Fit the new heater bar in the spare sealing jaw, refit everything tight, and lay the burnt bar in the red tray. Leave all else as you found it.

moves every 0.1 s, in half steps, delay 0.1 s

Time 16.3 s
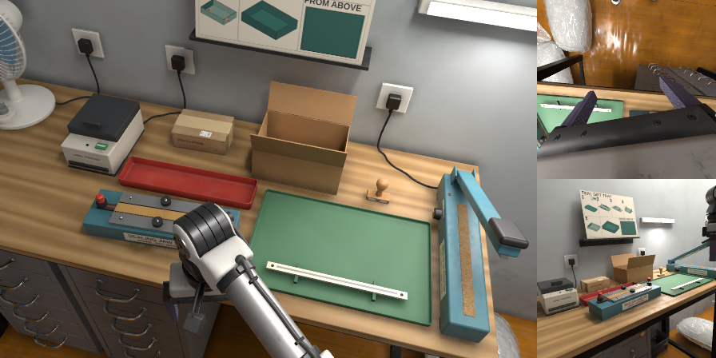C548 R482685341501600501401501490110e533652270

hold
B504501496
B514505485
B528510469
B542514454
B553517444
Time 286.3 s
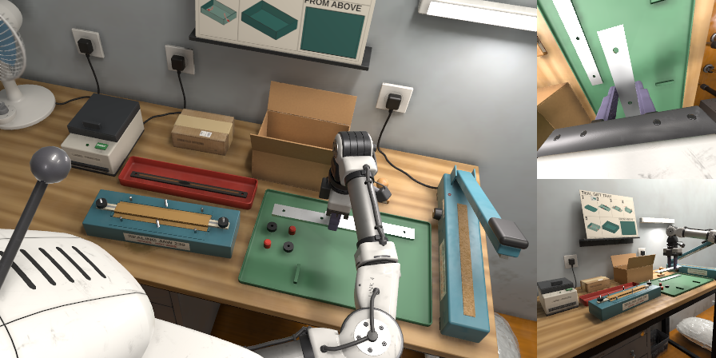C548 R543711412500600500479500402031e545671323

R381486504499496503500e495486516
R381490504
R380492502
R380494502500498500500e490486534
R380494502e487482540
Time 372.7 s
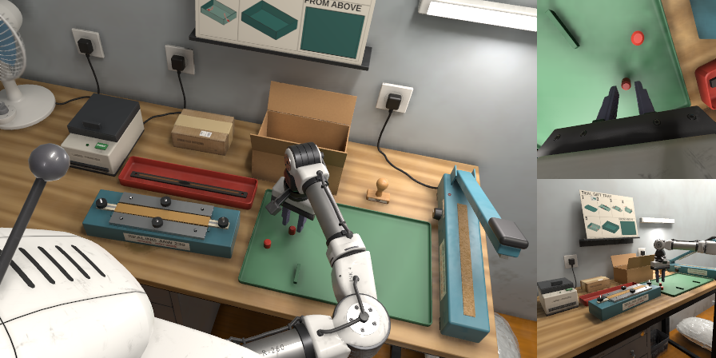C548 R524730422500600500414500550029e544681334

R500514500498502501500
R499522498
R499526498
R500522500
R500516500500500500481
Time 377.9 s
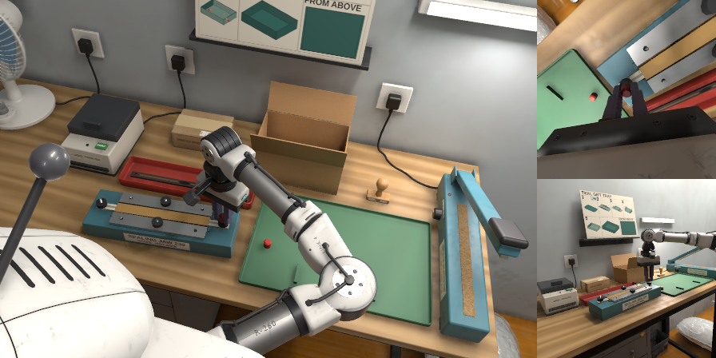C548 R482717416500600500414500552016e539671346

hold
R500496500499500498512
hold
hold
hold
hold
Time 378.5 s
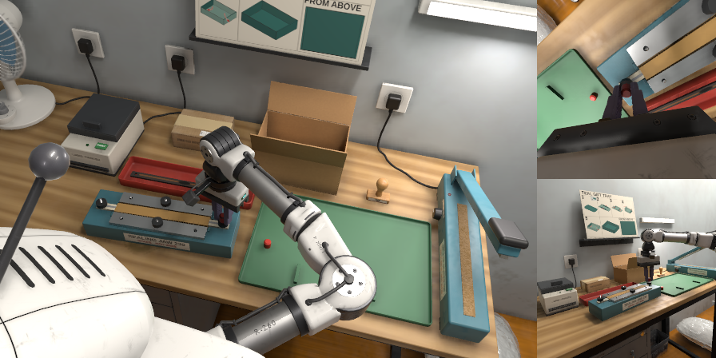C548 R482717416500600500414500552017e539671346

hold
R500502500
hold
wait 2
R500488500
R502474499
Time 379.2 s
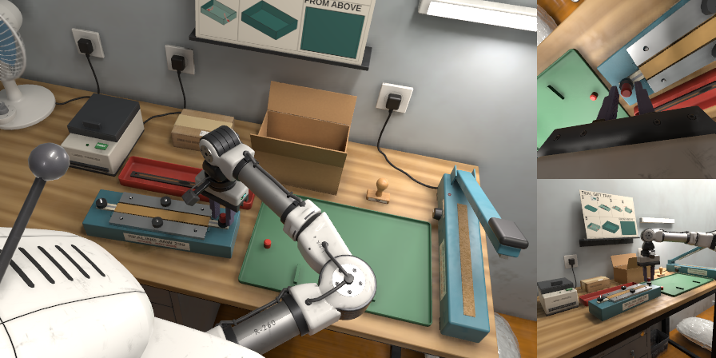C548 R482717416500600499414501552028e539671346

R510456497
R522450495
R555466490e512488462
R587496486e520486436
R601530483e522490424
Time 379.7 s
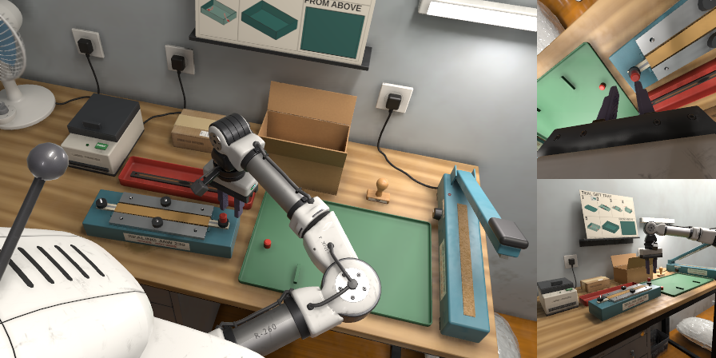C548 R489708414500600500414501552028e539667343

R592552483e520506434
R572568486
R549574491
R527568495
R512556496
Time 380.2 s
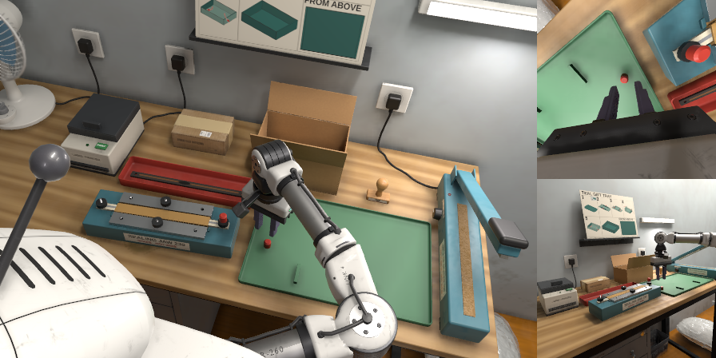C548 R508723411500600499414501552028e544671329

R504540498
R502526499
R500512500
R500504500
hold
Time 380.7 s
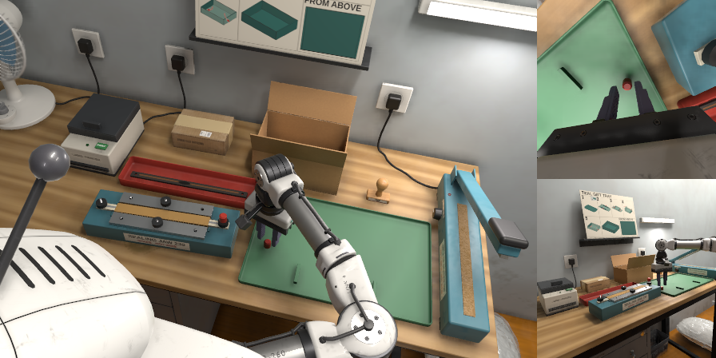C548 R509730411501600499414501552028e545677328

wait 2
R501506502501498502500e501500497
R499514503501496502500
R498522501
R498524501
R500522500
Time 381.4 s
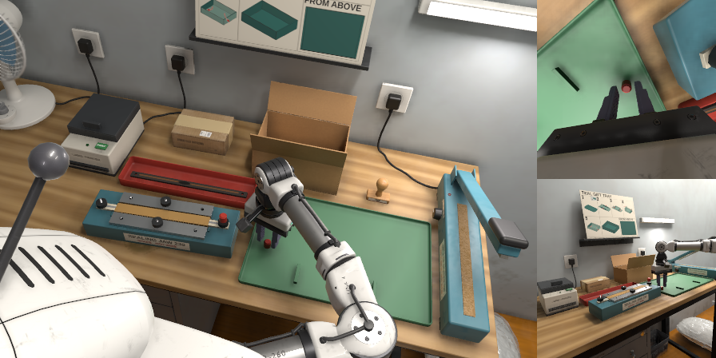C548 R508733411500600500414500550028e545678328

R500516500500500500481
hold
R500502500500502500500
hold
hold
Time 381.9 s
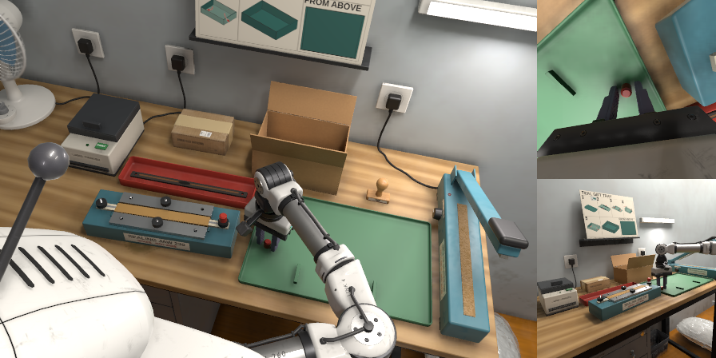C548 R509736411500600500414500551026e545679328

hold
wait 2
R500486500
R500470500
R496446502e496468502
R487430502e493458508
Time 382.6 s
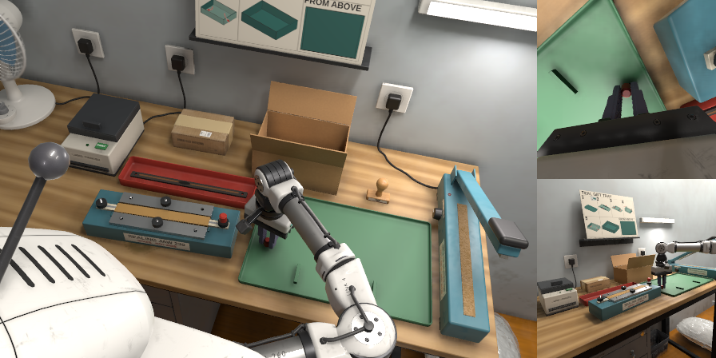C548 R509733411500600500414500551017e545678328

R461418506e488454521
R434420511e483454538
R411430515e477454552
R402444518e472460561
R393458518e469468567
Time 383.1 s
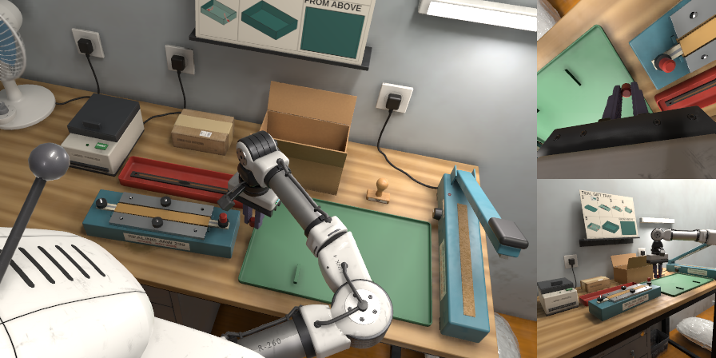C548 R497715413500600500414500551017e542667335

R389468520500500500500e463470573
R386474519e457472575
R387478521e453474575
R386482519e448476575
R386488519e442478576
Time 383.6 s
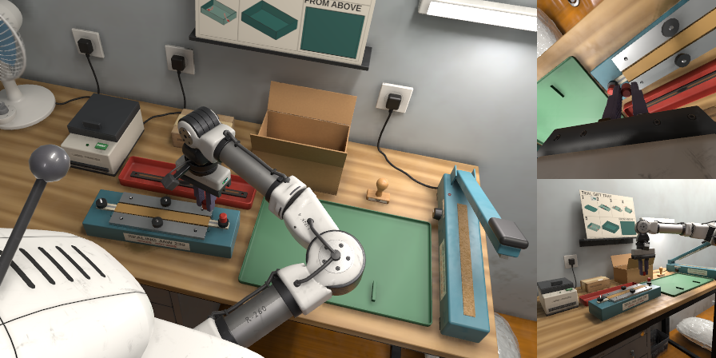C548 R469706418500600500414501551017e532659353

R385492520e437482574
R385494520e429484573
R385496520e426486571
R385498520e420488569
R385504520e417496566
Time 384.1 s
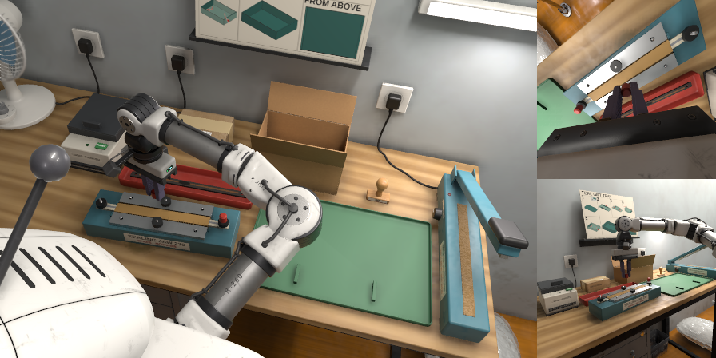C548 R440704422500600500414500551017e515654372

R387508521e414500561
R395514519e417502553
R407520515e426504544
R434530511
R459536507
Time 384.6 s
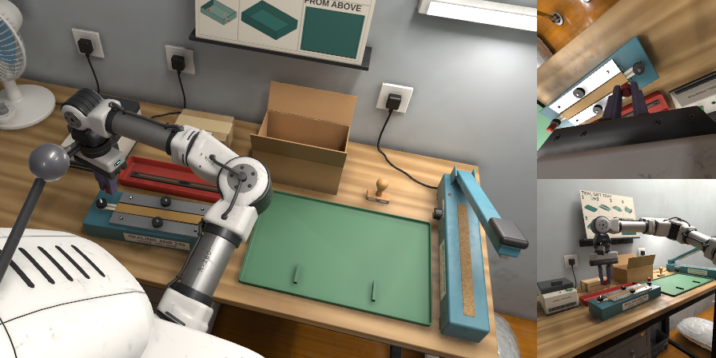C548 R413707426500600499414500551017e494654386

R484534504
R494526501
R500514500
hold
hold
